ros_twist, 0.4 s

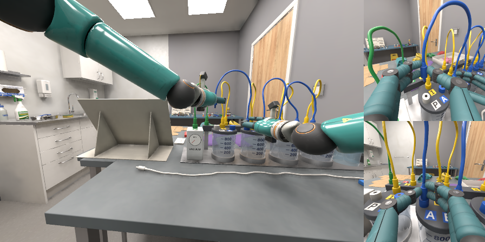R 749 -125 172, 95 31 2, 31 -95 5, 6, tips 0 -13 143, 12 9 146, -12 11 146. L 718 14 257, 93 -37 -4, -37 -92 -8, 7, tips 0 12 144, 12 -12 146, -12 -13 146. Base. Camera 195 23 244, 96 24 -14, 24 -97 0

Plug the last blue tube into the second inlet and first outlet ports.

right_twist: {linear: {x: 0.002, y: 0.001, z: 0.040}, angular: {x: 0.00, y: 0.00, z: 0.00}}
right_gripper: {position: 0.000}
right_thumb: {thumb_x: 0.000, thumb_y: 0.000, thumb_z: 0.000}
right_index: {index_x: 0.000, index_y: 0.000, index_z: 0.000}
right_middle: {middle_x: 0.000, middle_y: 0.000, middle_z: 0.000}
left_twist: {linear: {x: 0.000, y: 0.000, z: 0.000}, angular: {x: 0.00, y: 0.00, z: 0.00}}
left_gripper: {position: 0.000}
left_thumb: {thumb_x: 0.000, thumb_y: 0.000, thumb_z: 0.000}
left_index: {index_x: 0.000, index_y: 0.000, index_z: 0.000}
left_middle: {middle_x: 0.000, middle_y: 0.000, middle_z: 0.000}
cmd_vel: {linear: {x: 0.000, y: 0.000}, angular: {z: 0.000}}
